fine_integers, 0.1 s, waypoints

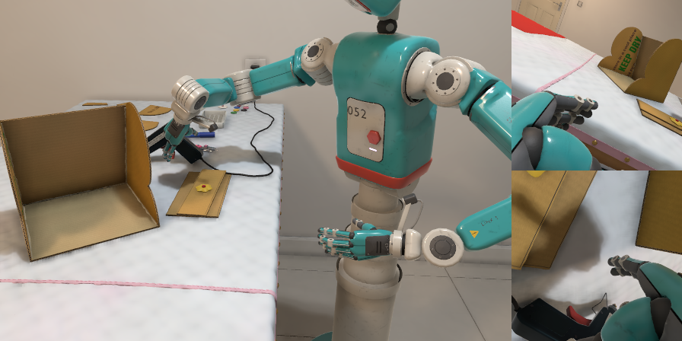R 296 -359 90, -61 -52 -59, 76 -21 -61, 63, tips 11 -3 82, 16 87 72, 3 88 77, -7 25 39, -14 25 36. L 275 98 57, -17 -97 -16, -99 17 -2, 63, tips 10 8 81, 14 -69 82, 3 -70 83, -8 -70 80, -19 -69 68. Camera 795 476 435, -60 -69 -40, -76 65 0
29638,-35911,9035,-19445,-19343,13829,6340,1074,-294,8200,1575,8680,7196,294,8802,7746,-665,2479,3894,-1429,2484,3582,27507,9798,5660,11781,-14198,10272,6340,994,757,8135,1394,-6941,8211,261,-6972,8270,-830,-7025,8021,-1857,-6865,6761

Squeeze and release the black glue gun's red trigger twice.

29406,-36963,9047,-18018,-18922,17234,6340,1115,-352,8231,1571,8691,7187,224,8795,7719,-685,2444,3892,-1403,2483,3590,27490,9788,5666,11776,-14200,10278,6340,993,756,8135,1394,-6941,8211,261,-6972,8271,-831,-7025,8021,-1857,-6865,6761
